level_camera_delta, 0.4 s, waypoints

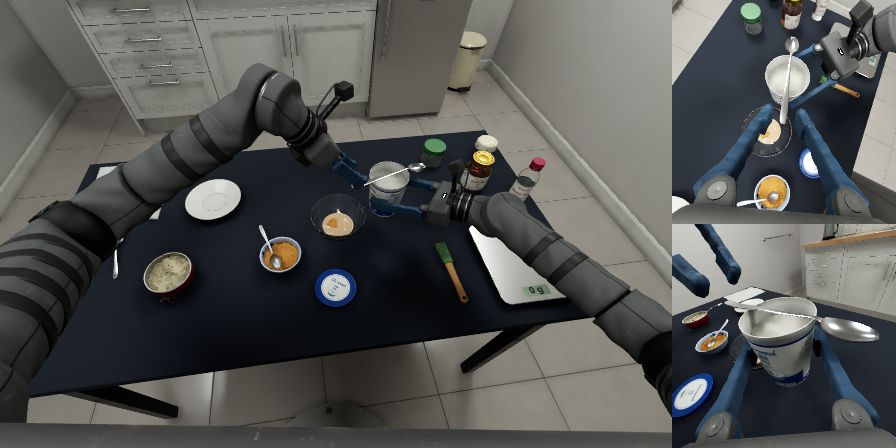R 119 550 516, -84 23 49, 51 0 86, 81. L 36 455 476, 53 81 25, 41 0 -91, 34. Camera 668, 0 80 60, 100 0 0

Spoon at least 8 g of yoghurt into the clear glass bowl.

R500499500500500500490 L518539508500500500500
